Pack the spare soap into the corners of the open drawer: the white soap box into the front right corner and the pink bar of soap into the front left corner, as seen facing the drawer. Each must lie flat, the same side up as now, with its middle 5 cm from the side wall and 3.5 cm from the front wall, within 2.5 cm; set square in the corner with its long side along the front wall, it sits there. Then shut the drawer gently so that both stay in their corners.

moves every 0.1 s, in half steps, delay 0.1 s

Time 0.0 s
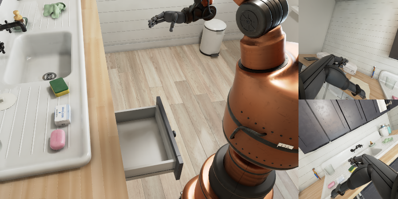C545 R514625477445520419417499556080t513490603i518589604m503590605r489590602e544549484 L591627313410525535542530586081t513510603i518411604m503411605r489410602e660552309

hold
R500504500 L500504500
R500514500e500514500 L500514500e500514500
R500526500e502528499 L500526500e501526502
R500538500e500538500 L500538500e501538502
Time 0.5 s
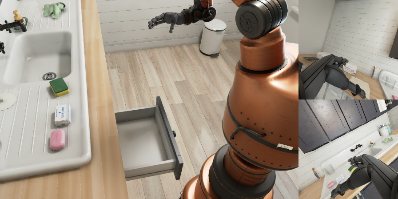C545 R514629477445520419417499556080t513490603i518589604m503590605r489590602e544552485 L591630313410525535542530586081t513510603i518411604m503411605r489410602e660556309

R500548500e499548503 L500548500e498548496
R500550500e497552503 L502552499e498552496
R500546500e499548503 L502548499e499548498
R500542500e500542500 L500542500e500542500
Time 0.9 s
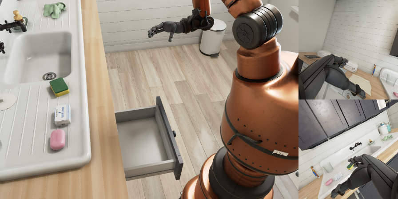C545 R513639477445520419417499556080t513490603i518589604m503590605r489590602e543563485 L592641313410525535542530586081t513510603i518411604m503411605r489410602e660566308

R501544502e501544502 L500542500e500542500
R501542502e500542500 L501540502e500542500
R500538500e499540498 L501538502e500540500
R500538500e500538500 L500540500e500540500
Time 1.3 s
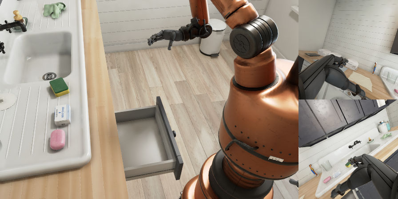C545 R514649477445520419417499556080t513490603i518589604m503590605r489590602e543572485 L592650313410525535542530586081t513510603i518411604m503411605r489410602e660576308

R502540499e500540500 L500540500e500540500
R502540499e500540500 L500538500e500540500
R500536500e502536499 L500536500e501536502
R500532500e502532495 L500532500e502532504
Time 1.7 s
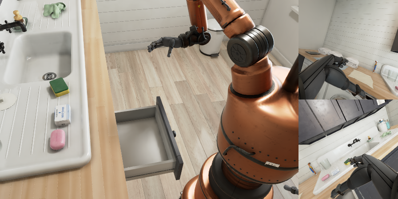C545 R514657477445520419417499556080t513490603i518589604m503590605r489590602e543581485 L591659313410525535542530586081t513510603i518411604m503411605r489410602e660584308

R500522500e501522493 L500522500e502522506
hold
hold
hold
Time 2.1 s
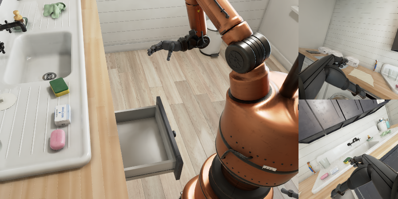C545 R514660477445520419417499556080t513490603i518589604m503590605r489590602e544583484 L591661313410525535542530586081t513510603i518411604m503411605r489410602e660587309

hold
L500502500
R497502497503500501500t500505501i500495501m500495500r500495500
R474504485512498502500
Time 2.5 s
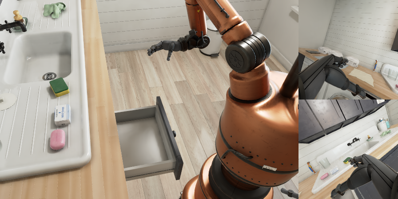C545 R513660477445520419417498556080t513491604i518588605m503588605r489589602e543583484 L591662313410525535542530586081t513510603i518411604m503411605r489410602e660587309

R449508471523496503500t500505501m500497500
R432512461530494505500t500501500m500499500
R424514458535492505500m500499500
R422512457536492504500
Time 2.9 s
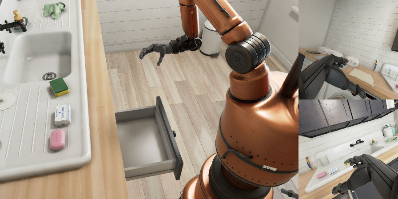C545 R499663469448535422415484550077t513495604i518584605m503585605r489585602e538581478 L591662313410525535542530586081t513510603i518411604m503411605r489410602e660587309

R422512457536494504500
R421514455535494507500
R423514454535494507500
R423514456537494506500
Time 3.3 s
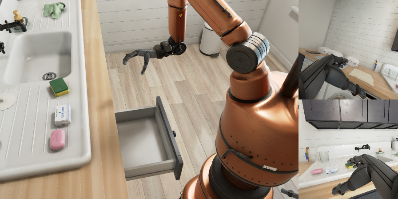C545 R482667460449553432414468540077t513495604i518584605m503584605r489585602e532580469 L591662313410525535542530586081t513510603i518411604m503411605r489410602e660587309

R421514455536494504500
R423514454536494504500
R423514454537492506500e479506470
R423514456535492507500
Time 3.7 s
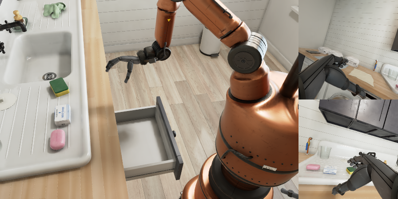C545 R464670450450567446414455524077t513495604i518584605m503584605r489585602e526580461 L591662313410525535542530586081t513510603i518411604m503411605r489410602e660587309

R423514456535494505500
R423514454536494504500
R423514454537494506500
R423514454535494507500
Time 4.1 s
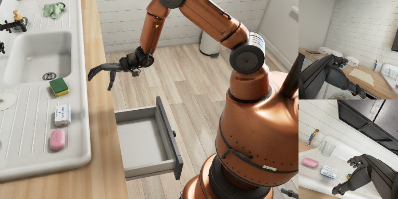C545 R447674441449578463415447507077t513495604i518584605m503584605r489585602e520583453 L591662313410525535542530586081t513510603i518411604m503411605r489410602e660587309

R423514454535494507500
R427514459535494505500
R432514461532494504500e472528438
R444512469526496505500e477526434
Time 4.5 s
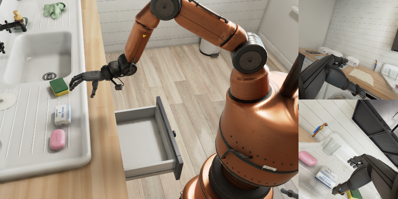C545 R431677432447583481418445489077t513495604i518584605m503584605r489585602e514589442 L591662313410525535542530586081t513510603i518411604m503411605r489410602e660587309

R459506474519496505500e484520446
R479502487
R495500498503500501500
R501500502
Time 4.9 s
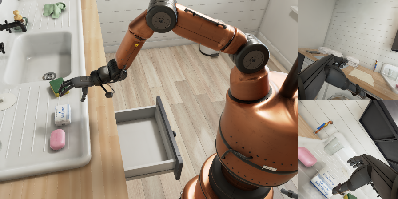C545 R425679428446583488419444482077t513495604i518584605m503584605r489585602e512592435 L591662313410525535542530586081t513510603i518411604m503411605r489410602e660587309

hold
R499500498501500497500
R491508499503500490500e497504488
R480518498505500481500e495510476
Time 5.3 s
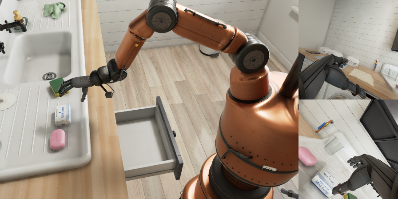C545 R425679428447584488418446482077t513495604i518584605m503584605r489585602e512592435 L591662313410525535542530586081t513510603i518411604m503411605r489410602e660587309

R474526495508500471500e492516471
R471526492508500466500e490522487
R474524494505502470500
R480520498505502476500
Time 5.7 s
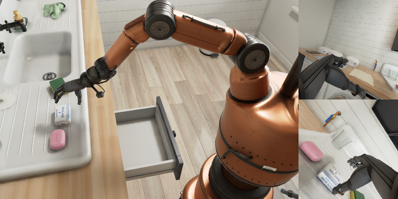C545 R419685427469595493407468480077t513495604i518584605m503584605r489585602e510597431 L591662313410525535542530586081t513510603i518411604m503411605r489410602e660587309

R484520493504498479500
R482516499502500484500e494530526
R483512507503502490500e489528479
R487510499504500490500e492524443
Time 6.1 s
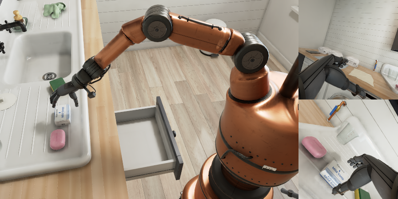C545 R415690427481598495404480480077t513495604i518584605m503584605r489585602e508603434 L591661313410525535542530586081t513510603i518411604m503411605r489410602e660587309

R489508494504500488500
R490510497501502487500
R492512501502502488500
R489516500504502488500
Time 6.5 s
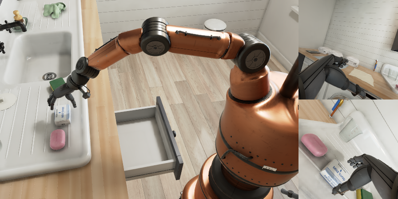C545 R414692426490599498403490479077t513495604i518584605m503584605r489585602e507609424 L591662313410525535542530586081t513510603i518411604m503411605r489410602e660587309

R487534499504502483500
R486552497503500481500
R493550499502500484500
R497536499501500491500
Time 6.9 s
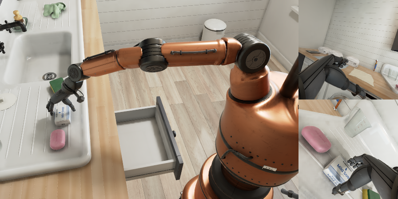C545 R412701426503600501402503479077t513495604i518584605m503584605r489585602e506629424 L591662313410525535542529586081t513510603i518411604m503411605r489410602e660587309

R500516500
R500504500500502500500
R499498498
R501500502500500500500
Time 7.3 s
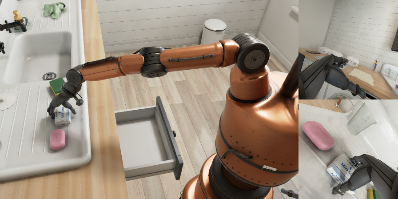C545 R412704426504600501402505480077t513495604i518584605m503584605r489585602e506634426 L591662313410525535542530586081t513510603i518411604m503411605r489410602e660587309

hold
hold
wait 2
Rt500506500i500495500m500495500r500495500
hold
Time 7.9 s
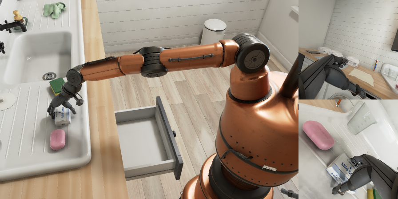C545 R412704426504600501402504480077t513495604i518584605m503584605r489585602e506633426 L591662313410525535542530586081t513510603i518411604m503411605r489410602e660587309

Rt500505500i500495500m500495500r500495500
Rt500505500i500501500m500495500r500495500
Rt500506500i500501500m500495500r500495500
Rt500506500m500495500r500495500
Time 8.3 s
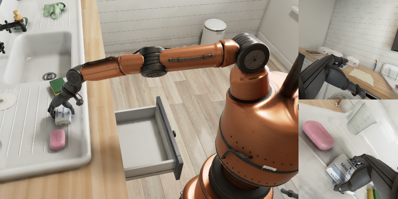C545 R412704426504600501402504480064t513502604i518580605m503578605r490578602e506633426 L591662313410525535542530586081t513510603i518411604m503411605r489410602e660587309

Rt500505500m500499500r500495500
Rt500506500i500497500m500499500r500499500
Rt500513500i500493501m500497500r500499500
Rt500519499i500490501m500494500r500498500
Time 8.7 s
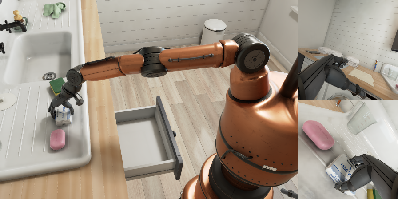C545 R412704426504600501402504479060t513505604i518578605m503576605r489576602e506633426 L591662313410525535542530586081t513510603i518411604m503411605r489410602e660587309

R502492499t500517499
R504480500t500517498i500492500m500492499r500496500
R510460503
R522442506t499517498
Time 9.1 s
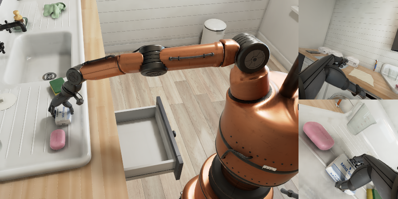C545 R412701426504600501402504480057t514507605i518576606m503576605r489576602e506626423 L591662313410525535542530586081t513510603i518411604m503411605r489410602e660587309

R542440508503500501500
R565458512
R582474516504498500500
R595490521506498500500
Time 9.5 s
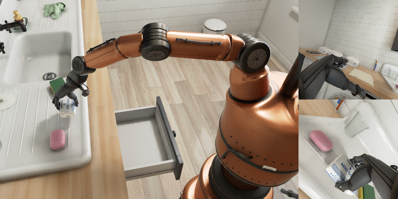C545 R423691428503600502402503480056t513507604i518576606m503576605r489575602e509600421 L591662313410525535542530586081t513510603i518411604m503411605r489410602e660587309

R602502523506498500500
R585504517e526440569
R558502511504498498500e519464542
R548504506504496498500e513476505
